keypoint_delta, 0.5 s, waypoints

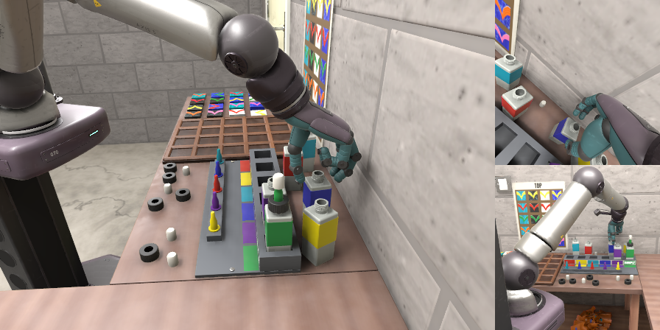R 107 276 480, 0 100 0, 99 0 17, 46, tips 15 16 124, 24 77 125, 6 78 125, -10 40 66, -21 39 60. Base. Camera 370, -2 47 88, 100 4 0

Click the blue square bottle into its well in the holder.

R500518499504500502495499501t500500500i500500500m500500500r500500499l499500500
